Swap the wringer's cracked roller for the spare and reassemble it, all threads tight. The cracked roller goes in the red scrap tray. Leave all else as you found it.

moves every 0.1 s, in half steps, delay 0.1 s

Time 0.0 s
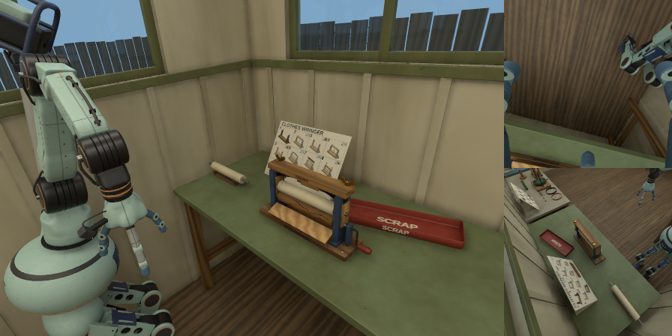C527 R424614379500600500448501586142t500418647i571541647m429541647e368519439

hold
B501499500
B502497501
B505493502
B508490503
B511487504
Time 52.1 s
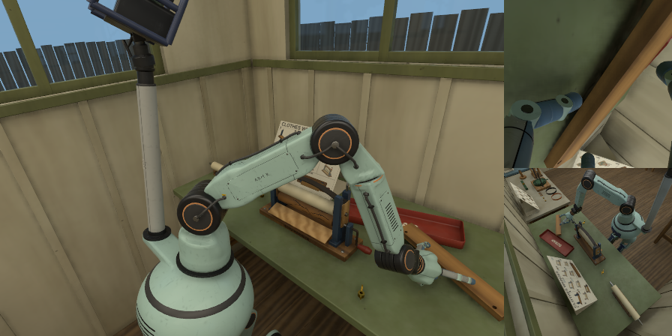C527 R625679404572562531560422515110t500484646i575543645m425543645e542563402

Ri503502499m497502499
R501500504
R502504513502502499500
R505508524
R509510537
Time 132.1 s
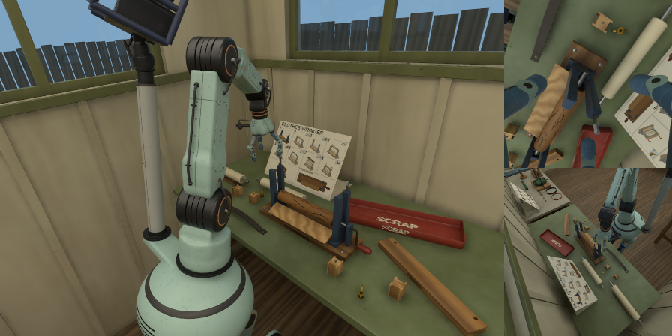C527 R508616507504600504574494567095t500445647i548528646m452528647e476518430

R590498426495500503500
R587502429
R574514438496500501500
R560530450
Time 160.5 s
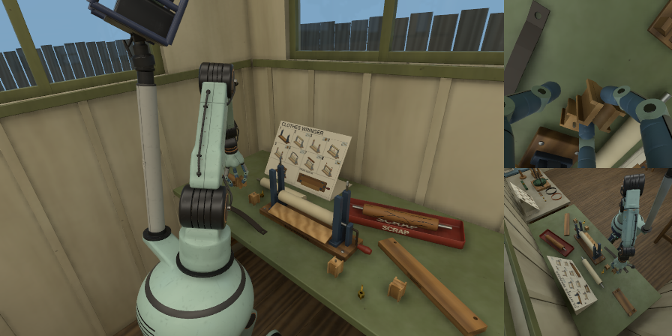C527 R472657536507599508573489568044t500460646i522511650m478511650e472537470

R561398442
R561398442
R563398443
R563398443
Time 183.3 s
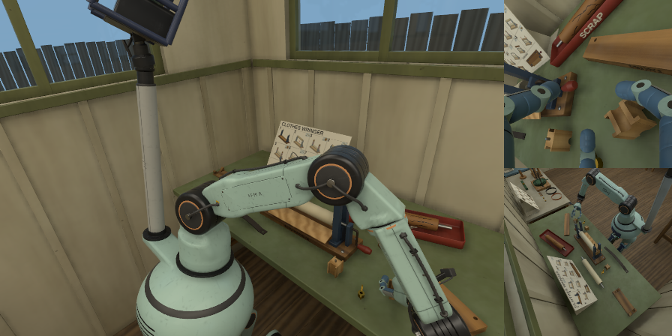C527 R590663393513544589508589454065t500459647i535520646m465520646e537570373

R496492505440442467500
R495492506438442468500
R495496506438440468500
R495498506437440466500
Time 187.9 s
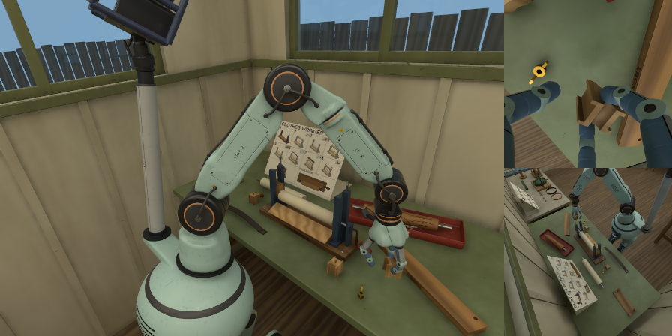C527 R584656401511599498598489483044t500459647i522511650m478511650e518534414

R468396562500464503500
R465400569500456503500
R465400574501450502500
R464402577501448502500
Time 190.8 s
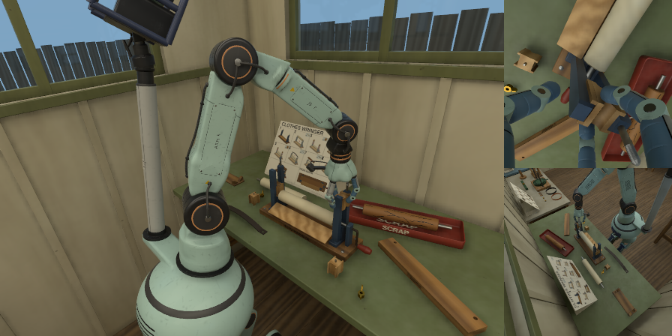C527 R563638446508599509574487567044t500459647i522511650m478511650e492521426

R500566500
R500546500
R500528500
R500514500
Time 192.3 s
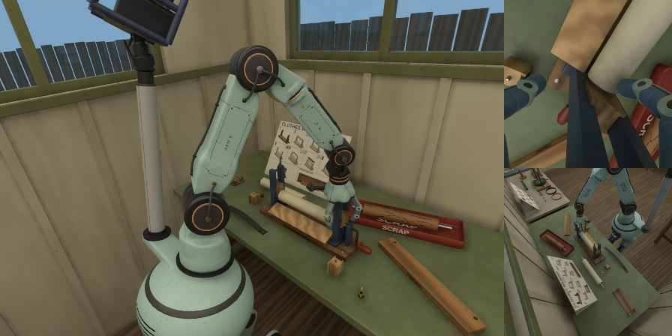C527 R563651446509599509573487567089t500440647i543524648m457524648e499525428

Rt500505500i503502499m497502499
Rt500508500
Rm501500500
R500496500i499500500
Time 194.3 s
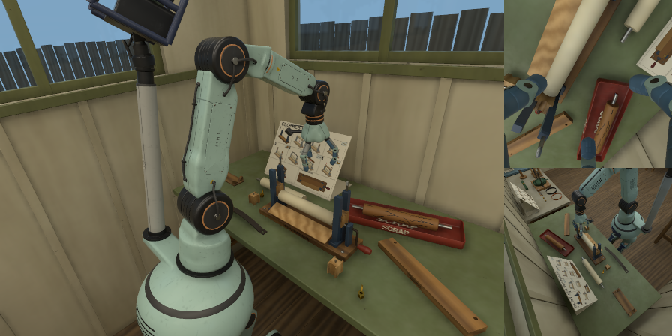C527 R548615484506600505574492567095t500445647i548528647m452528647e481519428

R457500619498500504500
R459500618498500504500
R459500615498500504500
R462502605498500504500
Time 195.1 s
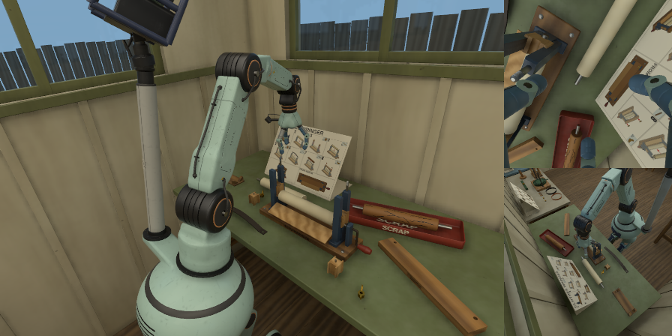C527 R531622528502600501573498568095t500444647i548528647m452528647e490531455

R486602542
R488612538
R487614536
R487612536500500500500
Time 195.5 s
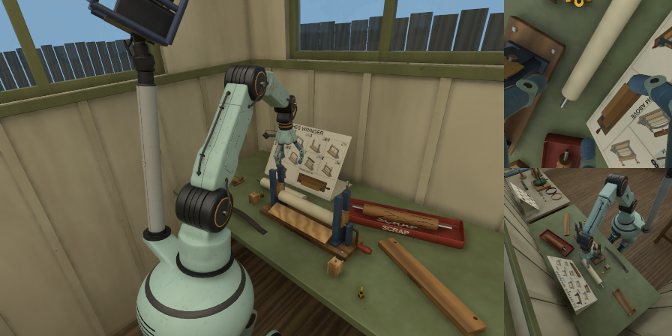C527 R528642536501600500573499568095t500445647i548528647m452528647e493539464

R489600533
R491582526
R491562519
R495544513
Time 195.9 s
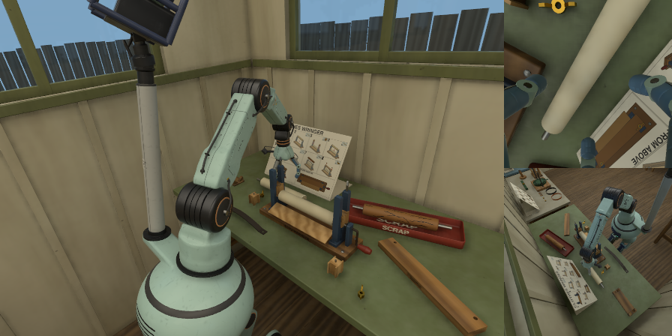C527 R525663543501600499573500568095t500445647i548528647m452528647e496552476

R499524508
hold
hold
hold
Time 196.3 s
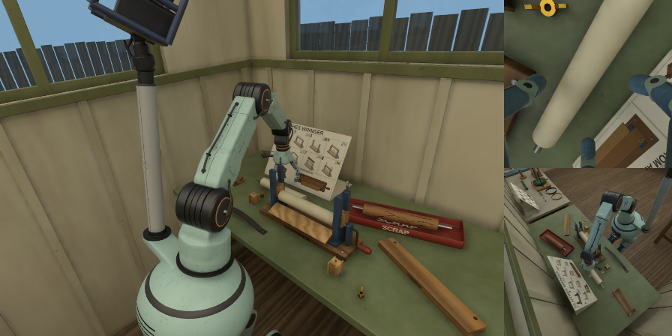C527 R525666544501600500573500568095t500445647i548528647m452528647e497554478

R499516498501500502500
R499534498
R500552500
R497562500
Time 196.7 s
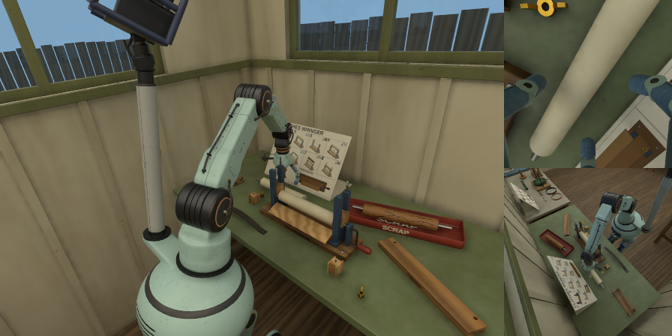C527 R524671544500600500573500568095t500445647i548528647m452528647e497556478

R492554496500502500500
R489538491
R491520491
hold
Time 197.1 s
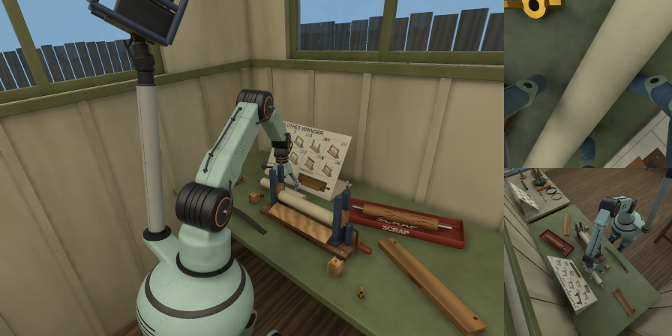C527 R523681543500600500574500567095t500445647i548528647m452528647e498561482

hold
hold
Rt500521500i484491500m516490500
Rt500519503
Rt500518502i484491500m516491500
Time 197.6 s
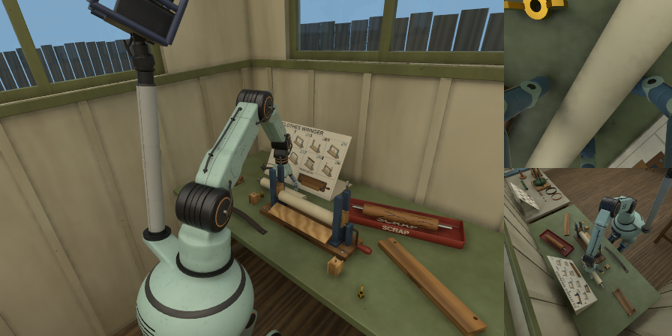C527 R523682542500600500574500567071t500459648i538523647m461523647e498561482

Rt500518500i485491498m516491498
Rt500521498i490494499m512493498
Rt500522497i493495499
Rt500524494i494493498m508492497
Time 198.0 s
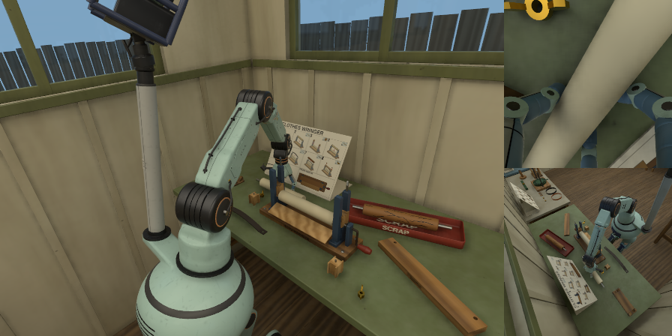C527 R522682542500600500574500567054t500466650i530519647m470519647e498561482

Rt500523494i493490497m508489497
Ri493487496m507486496
Ri492484495m507483495
Ri492481494m506480494
hold
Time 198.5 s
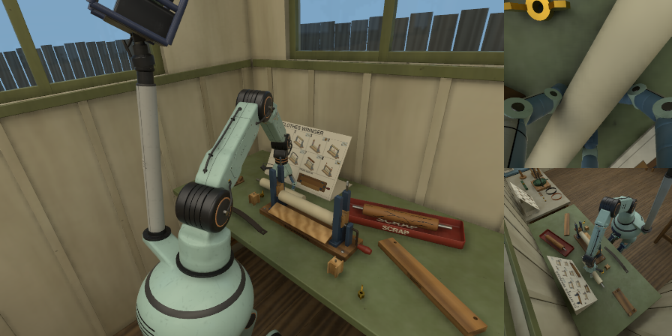C527 R522682542500600500574500567053t500467651i530519647m471519647e498561482

R501496502
R501482502
R502464499
R501436492i500499500m500499500
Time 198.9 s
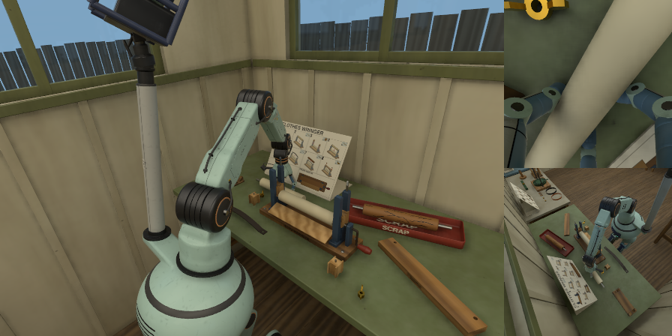C527 R523681542500600500574500567053t500466652i530518646m470518646e498560481

R504410482i500498500m501498500
R506390474i499496500m501496500
R507380468i498487499m503489499
R507372465i497480498m503481498
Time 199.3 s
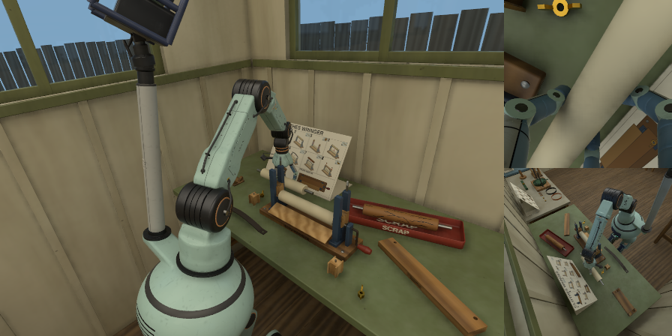C527 R524661538500600501574499567055t500472651i530524647m470524647e495545471

R507372465i494479496m506479496
R508372463
R510374459498500501500
R514380451
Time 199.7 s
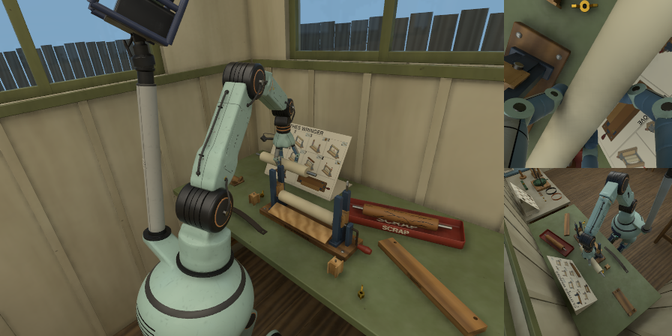C527 R526635531500600501574499567053t500468651i530520647m470520647e491533457

R515390442
R515418435
R518448428
R525472411
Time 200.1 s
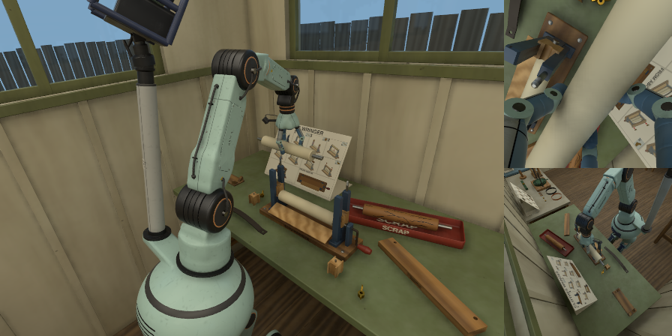C527 R529616520500600501574499568053t500468652i530520647m470520647e487526447

R529486393
R531492382
R531494385
R527502397499502498500
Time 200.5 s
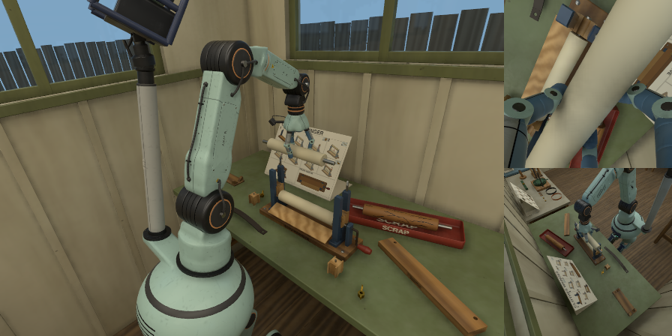C527 R536613495500600501574499567053t500468652i530520647m470520647e481519431

R523514415
R517536444
R509556471
R505556489
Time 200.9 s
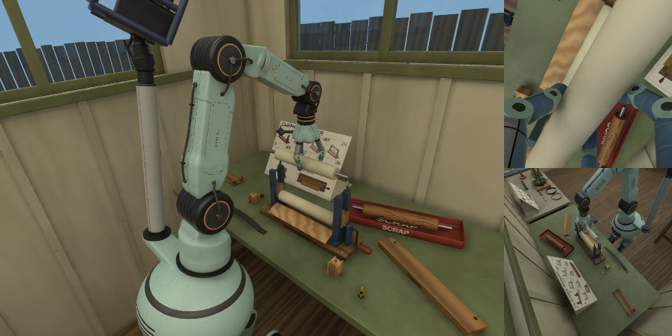C527 R541617480501600501574499567053t500468652i530520647m470520647e480518428

R500542497498500501500
R500520500
hold
hold
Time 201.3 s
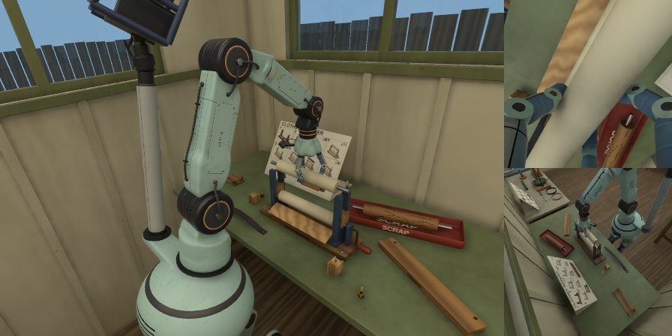C527 R541628478500600500574500567053t500468652i530520647m470520647e483520430

hold
R500500500
R500506500500500497500
R500516500
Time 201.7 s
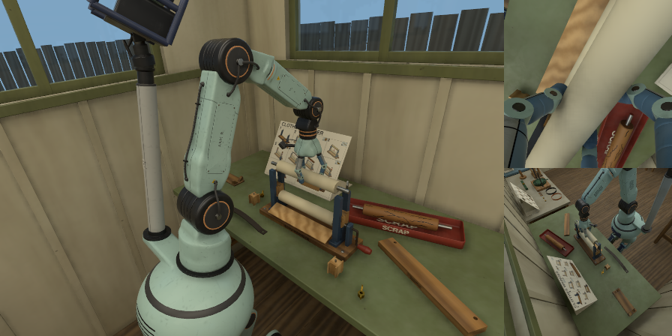C527 R541628478500600500574499567053t500468652i530520647m470520647e483520430

R500524500500500500500
R500544500
R500558500
R500562500
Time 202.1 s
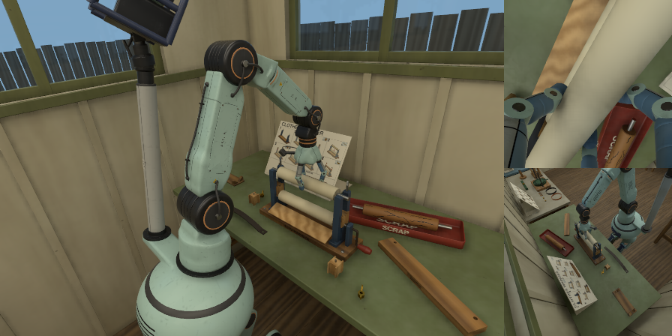C527 R541637478501600500574499567053t500468652i530519647m470520647e486521433

R500554500
R500540500
R500524500
R500514500
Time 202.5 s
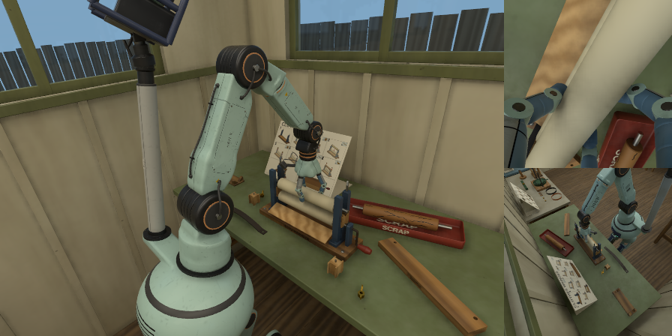C527 R542648478501600500574499567053t500468652i530520647m470520647e492524438

R499510498
hold
hold
R499504498t500517495i500498499m500498499
Rt500506499i500499500m500499500
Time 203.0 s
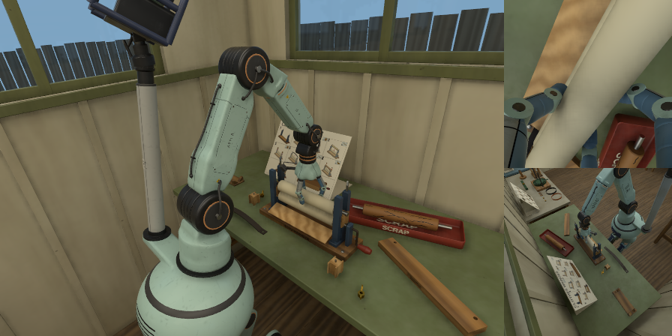C527 R542650478501600501574499567053t500468652i530519647m470519647e494525439

Rt500498500i501500500m499500500
R501500502t500495500i503499500m497499500
R506488505t500494499i505500500m495500500
R510472510t500481495i515506499m484506499
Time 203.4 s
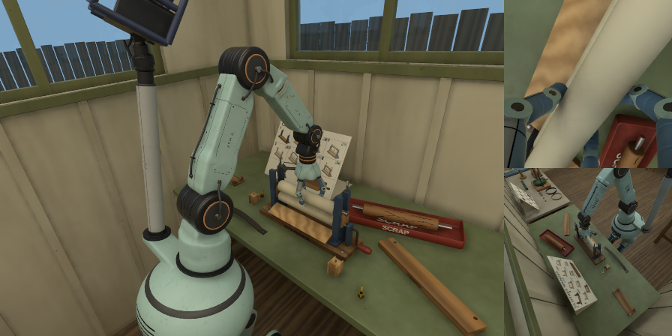C527 R542650478501600500574499567058t500465651i531521647m469521647e494525439

R507446507t500472493i524512499m475512499
R501424504t500474492i518509499m482509499
R490418507t500491498i508503500m493503500
R480420517t500504501i497498500m503498500
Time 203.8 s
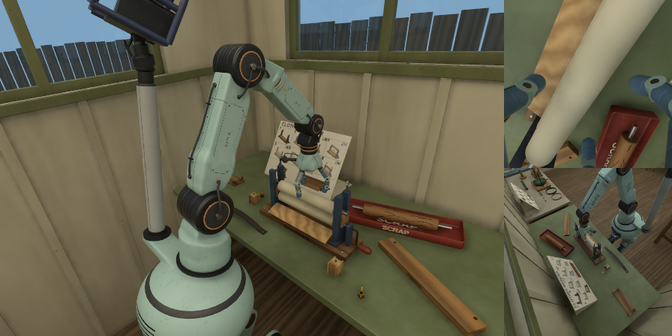C527 R543638480501600501574499567107t500436644i552531647m448531647e487522434

R459424532500500500500t500508503
R444424545502500499500t500506502m503498500
R436432548502500499500
R439446548502500499500
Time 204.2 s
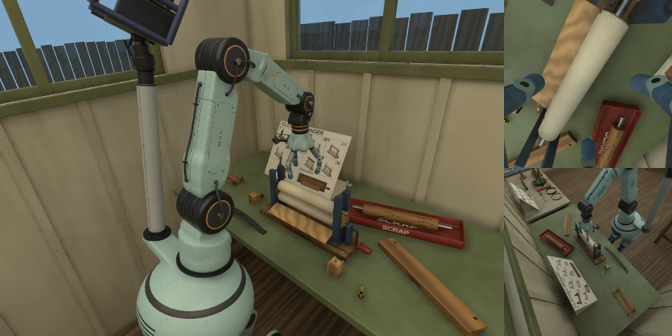C527 R535623486502600501574498567097t500443647i548528647m451528647e480519430

R432468556502500499500
R419488562503500498500
R409498572505500497500
R407504573505500497500
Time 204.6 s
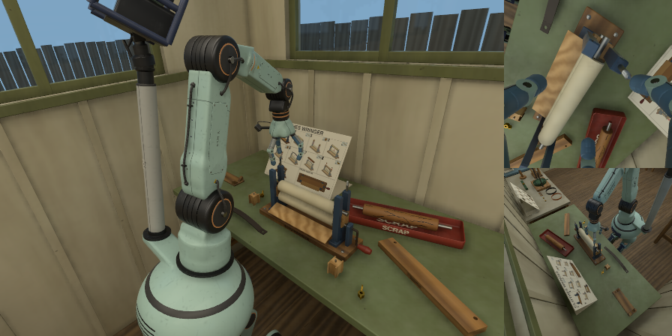C527 R519615498504600502574495567095t500444647i548528647m452528647e476517427

R415514568
R429524558504498499500
R437548550
R445572544503500500500
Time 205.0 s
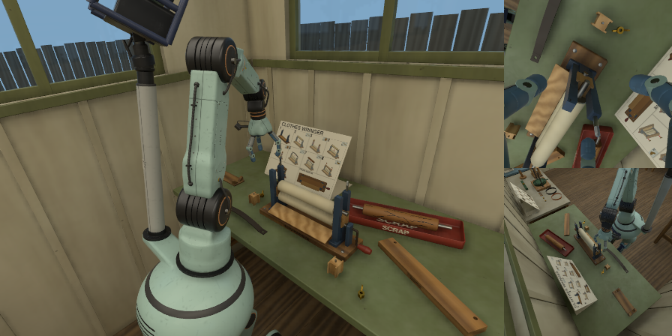C527 R501617512507600505574492567095t500444647i548528647m452528647e476518432

R453594538503500500500
R463606531502500499500
R470614524
R477616519503500500500
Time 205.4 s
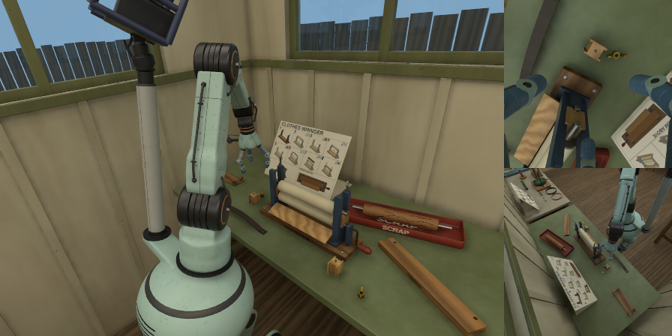C527 R490636520508600505574491567095t500445647i548528647m452528647e477523446

R482606513
R485590510
R489568508
R492548506
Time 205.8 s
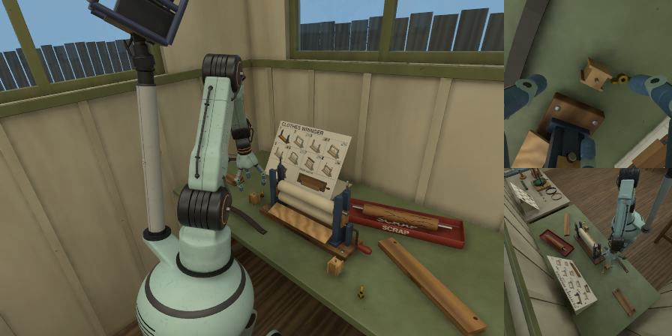C527 R486658524508600506574490566095t500445647i548528647m452528647e478531461

R495526503502500499500
hold
hold
hold
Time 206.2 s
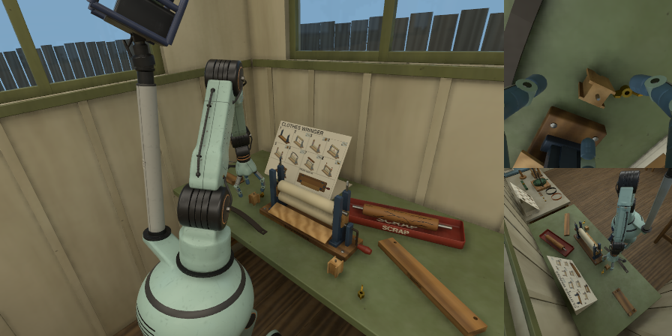C527 R484665525508599507574490566095t500445647i548528647m452528647e478534465

R503522500t500508500i490494500m510494500
R503544500500498500500
R503554500i490494500m510494500
R502548499503500500500t500507500i496497500m504497500
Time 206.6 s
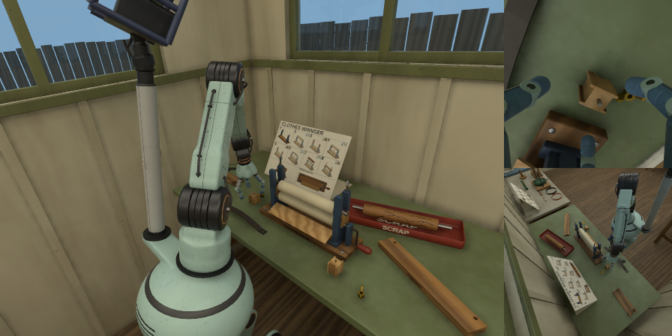C527 R485671525508599507573490567079t500451647i540524647m459523647e479538470

R500528500503500500500t500504500i496497500m504497500
R500508500t500505500m503498500
Rt500502499i497498499
Rt500507498i491495498m509495498
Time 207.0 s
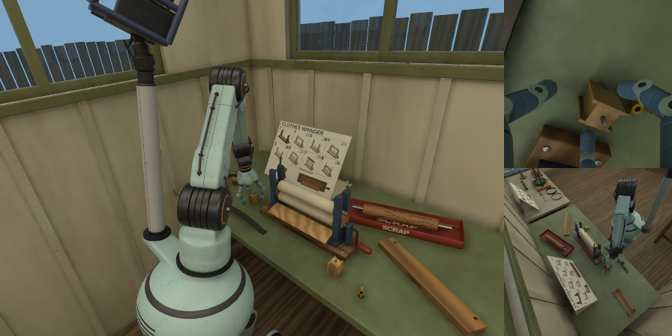C527 R485676525508599508574489567069t500456647i536521647m463521647e480540472

Rt500501500i494497500m506497500
Ri497498501m504498501
Ri497498501m504498501
Rt500499500i497498501m504498501
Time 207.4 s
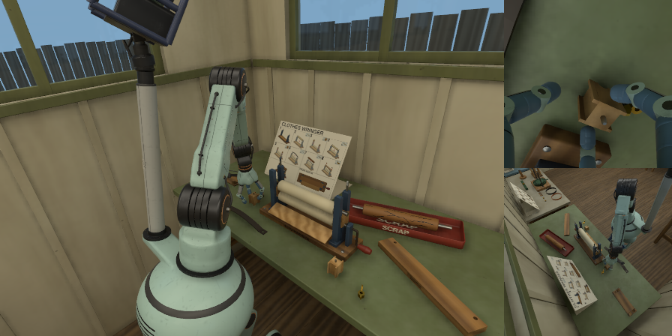C527 R485676524508599508573489567058t500459647i530517646m469517647e480540472

Ri496498501m504498501
Ri496498501m504498501
hold
Ri496498501m504498501
